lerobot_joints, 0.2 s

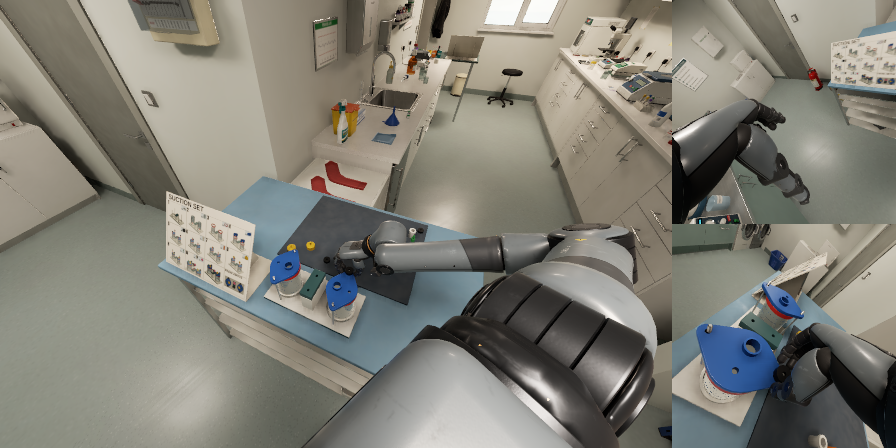R joints -13 76 -27 115 49 -26 12, 439 -359 167, 0 -1 -100, 90 44 0, 32, tips 17 23 124, 26 71 125, 6 72 125, -13 40 66. L joints -24 71 65 127 90 -97 16, 371 480 601, 0 0 -100, -100 0 0, 96, tips 17 13 122, 29 -106 123, 6 -107 125, -18 -107 121. Torso joints 928. Base. Head -38 45. Camera 114 -52 826, 56 -44 -71, -62 -79 0
{"right_j1.pos": -13.4, "right_j2.pos": 75.9, "right_j3.pos": -26.8, "right_j4.pos": 115.5, "right_j5.pos": 49.2, "right_j6.pos": -25.9, "right_j7.pos": 11.6, "right_grip.pos": 33, "right_thumb_x.pos": 16.7, "right_thumb_y.pos": 22.8, "right_thumb_z.pos": 123.6, "right_index_x.pos": 25.7, "right_index_y.pos": 70.9, "right_index_z.pos": 124.9, "right_middle_x.pos": 5.6, "right_middle_y.pos": 71.5, "right_middle_z.pos": 124.8, "right_ring_x.pos": -13.1, "right_ring_y.pos": 40.0, "right_ring_z.pos": 65.9, "left_j1.pos": -24.2, "left_j2.pos": 70.7, "left_j3.pos": 65.2, "left_j4.pos": 127.3, "left_j5.pos": 89.7, "left_j6.pos": -97.0, "left_j7.pos": 15.7, "left_grip.pos": 100, "left_thumb_x.pos": 16.9, "left_thumb_y.pos": 12.7, "left_thumb_z.pos": 121.9, "left_index_x.pos": 29.1, "left_index_y.pos": -106.0, "left_index_z.pos": 123.5, "left_middle_x.pos": 5.6, "left_middle_y.pos": -106.9, "left_middle_z.pos": 124.6, "left_ring_x.pos": -18.0, "left_ring_y.pos": -107.0, "left_ring_z.pos": 121.0, "t1.pos": 928.2, "forward.pos": 0.0, "left.pos": 0.0, "turn_left.pos": 0.0, "pan.pos": -38.1, "tilt.pos": 45.0}

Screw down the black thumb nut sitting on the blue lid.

{"right_j1.pos": -0.2, "right_j2.pos": 85.6, "right_j3.pos": -40.0, "right_j4.pos": 113.9, "right_j5.pos": 75.2, "right_j6.pos": -19.7, "right_j7.pos": -12.8, "right_grip.pos": 33, "right_thumb_x.pos": 16.8, "right_thumb_y.pos": 22.2, "right_thumb_z.pos": 123.6, "right_index_x.pos": 25.3, "right_index_y.pos": 70.6, "right_index_z.pos": 124.9, "right_middle_x.pos": 5.6, "right_middle_y.pos": 72.0, "right_middle_z.pos": 124.8, "right_ring_x.pos": -13.2, "right_ring_y.pos": 40.3, "right_ring_z.pos": 66.2, "left_j1.pos": -24.3, "left_j2.pos": 70.6, "left_j3.pos": 65.3, "left_j4.pos": 127.4, "left_j5.pos": 89.7, "left_j6.pos": -97.0, "left_j7.pos": 15.7, "left_grip.pos": 100, "left_thumb_x.pos": 16.9, "left_thumb_y.pos": 12.7, "left_thumb_z.pos": 121.9, "left_index_x.pos": 29.1, "left_index_y.pos": -106.0, "left_index_z.pos": 123.5, "left_middle_x.pos": 5.6, "left_middle_y.pos": -106.9, "left_middle_z.pos": 124.6, "left_ring_x.pos": -18.0, "left_ring_y.pos": -107.0, "left_ring_z.pos": 121.0, "t1.pos": 928.7, "forward.pos": 0.0, "left.pos": 0.0, "turn_left.pos": 0.0, "pan.pos": -38.0, "tilt.pos": 45.0}
